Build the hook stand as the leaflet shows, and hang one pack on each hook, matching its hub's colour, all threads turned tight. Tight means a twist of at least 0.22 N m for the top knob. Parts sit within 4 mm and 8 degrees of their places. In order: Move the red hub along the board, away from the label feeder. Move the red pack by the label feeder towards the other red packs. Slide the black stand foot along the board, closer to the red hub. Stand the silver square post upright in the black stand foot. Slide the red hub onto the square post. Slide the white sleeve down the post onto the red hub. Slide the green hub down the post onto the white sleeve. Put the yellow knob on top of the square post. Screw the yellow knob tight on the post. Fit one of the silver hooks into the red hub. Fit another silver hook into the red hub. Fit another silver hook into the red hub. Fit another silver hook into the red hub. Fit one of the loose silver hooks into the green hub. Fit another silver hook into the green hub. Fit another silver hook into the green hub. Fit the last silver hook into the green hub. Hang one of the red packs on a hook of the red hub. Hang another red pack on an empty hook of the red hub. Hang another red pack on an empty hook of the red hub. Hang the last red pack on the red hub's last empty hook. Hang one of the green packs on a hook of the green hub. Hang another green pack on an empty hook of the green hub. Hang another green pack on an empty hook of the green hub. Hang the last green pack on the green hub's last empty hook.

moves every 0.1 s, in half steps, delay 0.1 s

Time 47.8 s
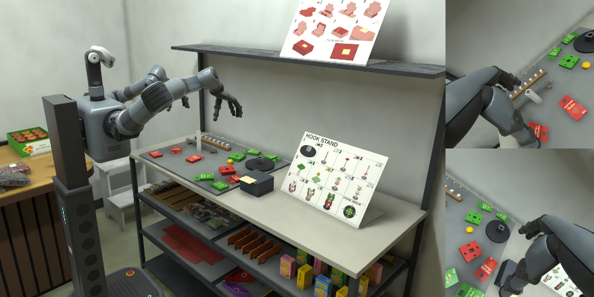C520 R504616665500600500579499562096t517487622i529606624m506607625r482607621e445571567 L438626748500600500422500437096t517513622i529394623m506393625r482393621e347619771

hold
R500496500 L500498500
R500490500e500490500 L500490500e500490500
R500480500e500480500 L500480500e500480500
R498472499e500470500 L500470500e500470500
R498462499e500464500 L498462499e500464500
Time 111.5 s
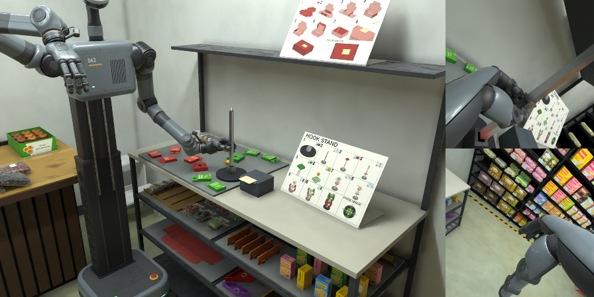C520 R386555538500600500567499426096t517487622i529606623m506607625r482607621e284511591 L510661685569498428428507431010t517467624i525440625m506440624r486441620e398618742

L500506500
L500508500
L500508500
L498510499
L499512502
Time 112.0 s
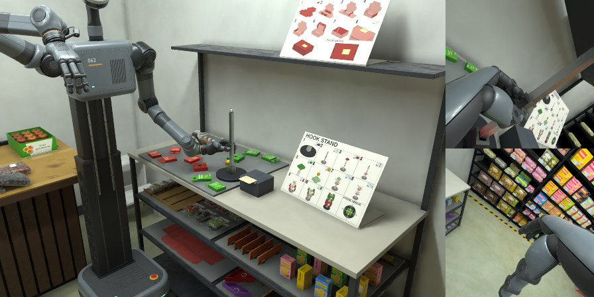C520 R385555538501600500567499426096t517487622i529606623m506607625r482607621e284511591 L510662684569497428428507431010t517466623i525440625m506440624r486441620e399618741

L499512502
hold
hold
hold
L500500503
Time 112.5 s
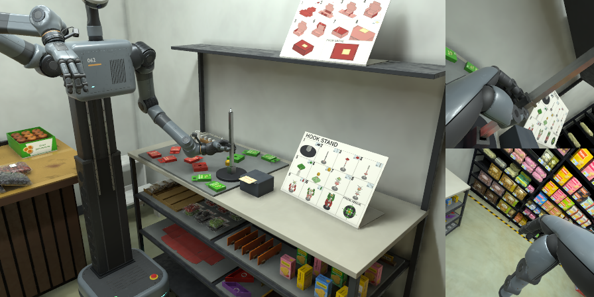C520 R385555538501600500567499426096t517487622i529606623m506607625r482607621e284511591 L510662684569497428428507431010t517466624i525440625m506440624r486441620e399618741

L500488503
L502478501
L500472500
L497480500
hold
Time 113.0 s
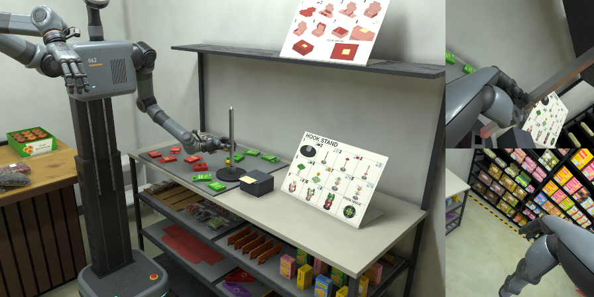C520 R386555538500600500567499426096t517487622i529606623m506607625r482607621e284511591 L510658685569498428428506431010t516466624i525440625m506440624r486441620e396617742

hold
hold
hold
hold
L500510500497500500500
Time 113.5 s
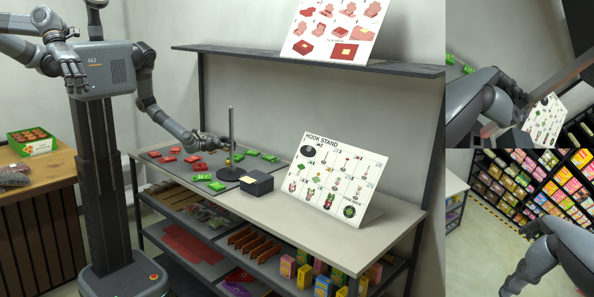C520 R386555538500600500567499426096t517487622i529606623m506607625r482607621e284511591 L510658685569498428428506431010t516466624i525440625m506440624r486441620e396617742

L500520500494502501500
L500516500496502502500
L500508500
L500504500
L498506499
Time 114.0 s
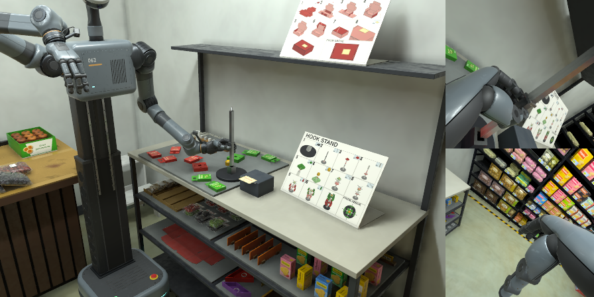C520 R386555538500600500567499426096t517487622i529606623m506607625r482607621e284511591 L510661685569497428428504431010t516466624i525440625m506440624r486441620e398618742

L498508499
L499508502
L499508502
L500508500
hold
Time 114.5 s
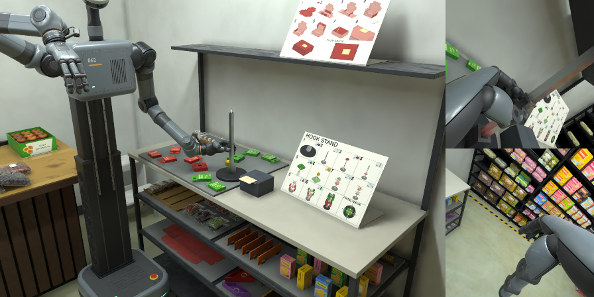C520 R386555538500600500567499426096t517487622i529606623m506607625r482607621e284511591 L510664685569497428428504431010t516466624i525440625m506440624r486441620e399618741

hold
hold
L500518500
L500534500
L500534500
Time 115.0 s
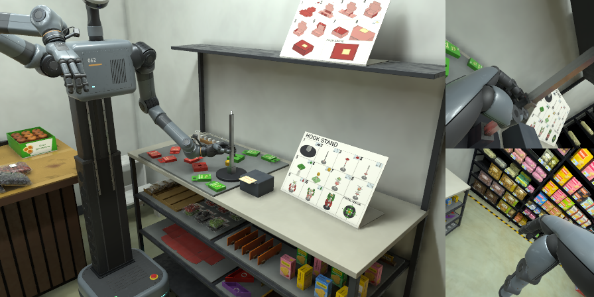C520 R385555538501600500567499426096t517487622i529606623m506607625r482607621e284511591 L510668685569497428428504431010t516466624i525440625m506440624r486441620e402619740

L500526500
hold
hold
L497500500
hold
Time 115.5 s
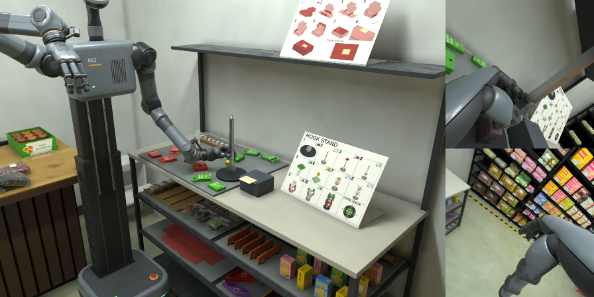C520 R386555538501600500567499426096t517487622i529606623m506607625r482607621e284511591 L510671685569497428428504431010t516466624i525440625m506440624r486441620e403619739

hold
hold
Lt502486496i499508497m500503499r500502499
Lt499500500i500501500m500501500r500500501
Lt500501500i500499500m500499500r500499500
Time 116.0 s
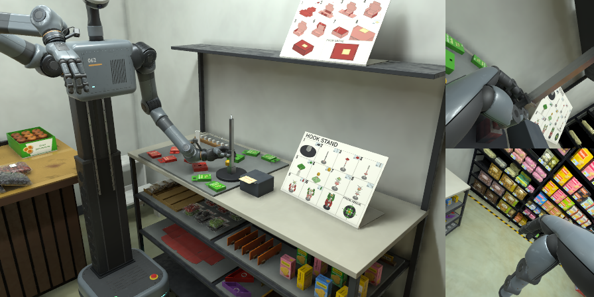C520 R386555538500600500567499426096t517487622i529606623m506607625r482607621e284511591 L510671685569497428428504431012t516468624i525439625m506440624r486440621e403619739

Lt500501500i500498500m500498500r500498500
Lt500501500i500498500m500497500r500498499
Lt500502500i500497500m500497500r500497500
Lt500508499i501492500m500492500r499492500
Lt500513500i501488500m500487500r499486501
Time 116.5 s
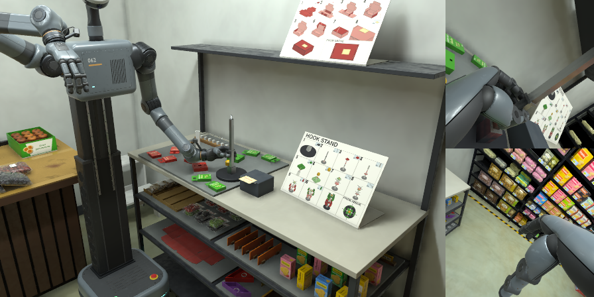C520 R386555538500600500567499426096t517487622i529606623m506607625r482607621e284511591 L510671685569497428428504431020t516471624i525435625m506435625r486436621e403619739

Lt501512500i501488500m500488500r499487500
hold
hold
Lr500499500
hold
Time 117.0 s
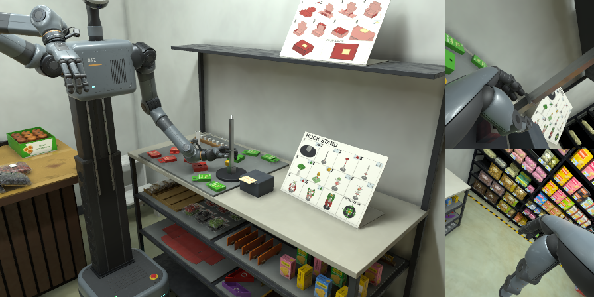C520 R386555538500600500567499426096t517487622i529606623m506607625r482607621e284511591 L510671685569497428428504431044t517483624i526423625m506423625r485423621e403619739

hold
hold
hold
L494498508
L483496520
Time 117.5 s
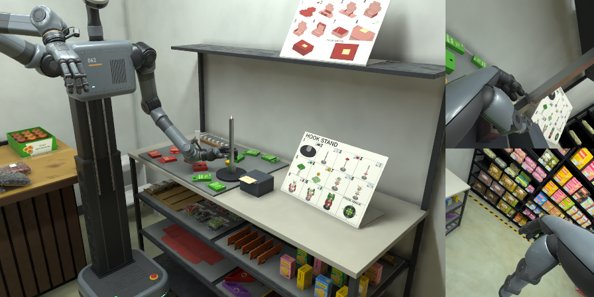C520 R386555538500600500567499426096t517487622i529606623m506607625r482607621e284511591 L509671685569497428428504431044t517483624i526423625m506423625r485423621e403619739

L473496530
L468494533
L468494533e480484530
L473494530
L482496521
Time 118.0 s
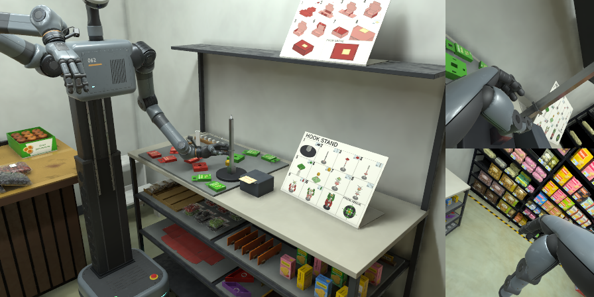C520 R385555539501600500567499426096t517487622i529606623m506607625r482607621e284511591 L501670693569497428428504431044t517483624i526423625m506423625r485423621e397615746

hold
L499500502
hold
L500500500
Lt500501500i500499500m500501500
Lt500507501i501492501m500509497r500505498
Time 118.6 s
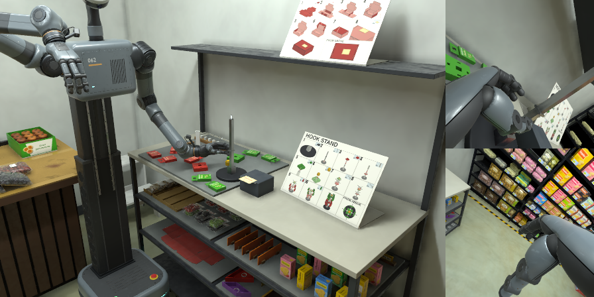C520 R386555538500600500567499426096t517487622i529606623m506607625r482607621e284511591 L500670695569497427428504431044t517483624i526423625m506423625r485423621e396615747

Lt500517501i502483501m500525480r502521488
Lt500524499i502476499m500531461r502533469
Lt500523497m500521461r502530454
Li501488498m500508472r501517463
hold
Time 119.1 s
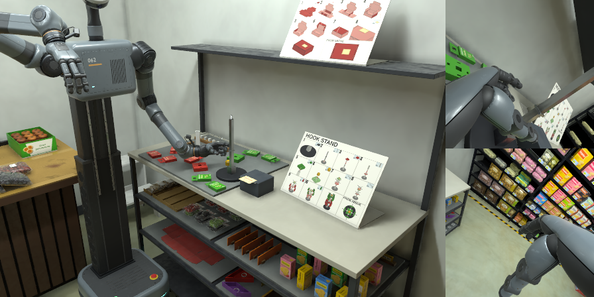C520 R386555538500600500567499426096t517487622i529606623m506607625r482607621e284511591 L500670695569497427428504431066t517509623i529398625m506455585r487459582e396615747

Lm500502494r500501493
Lm500501497r500500495
L491500498504508501500t500499500i500501500r500499496
L475498494513524500500t500494502i499506502m500500498r500499497
L457494481521542498500t500498501i500501501m500500499
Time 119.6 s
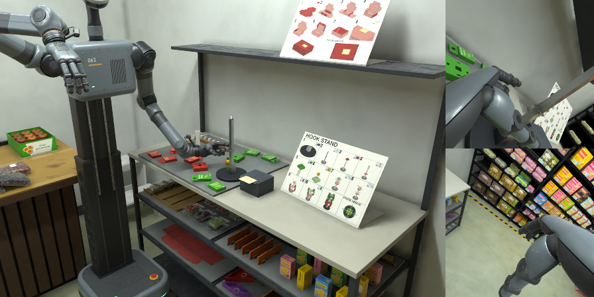C520 R386555538500600500567499426096t517487622i529606623m506607625r482607621e284511591 L499670694565499424425506435069t517513622i529399625m506456576r487460568e396613751

L442486464529556494500t500498501
L433478450532564491500
L430476440531566485500
L431478436530566483500
L431480436530566480500
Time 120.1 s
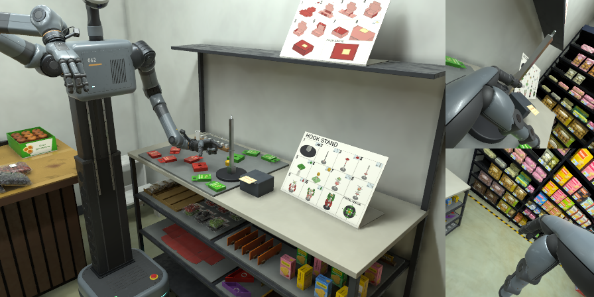C520 R385555539501600499567499426096t517487622i529606623m506607625r482607621e284511591 L481666681519520404404524486065t517510623i528400626m506456575r487460567e406600767

L433484440530566477500
L435488444529566474500
L435494449529564471500
L438498456528564469500
L443502463527564467500
